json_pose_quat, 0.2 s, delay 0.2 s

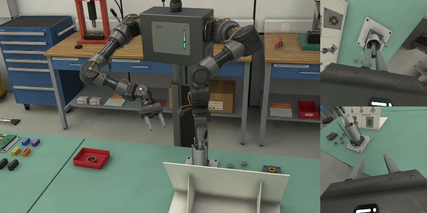R 453 53 128, 60 63 -50, 72 -69 0, 58. L 545 307 183, 0 0 -100, -91 -42 0, 13. Camera 1760 750 1018, -79 -41 -47, -43 90 -6
{"right": {"position": [0.453, 0.053, 0.128], "rotation": [0.198, -0.795, -0.341, -0.461], "gripper": 0.058}, "left": {"position": [0.545, 0.307, 0.183], "rotation": [0.001, 0.843, -0.537, 0.002], "gripper": 0.013}}

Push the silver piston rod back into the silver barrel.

{"right": {"rotation": [0.197, -0.795, -0.342, -0.461]}, "left": {"position": [0.545, 0.307, 0.182], "gripper": 0.028}}
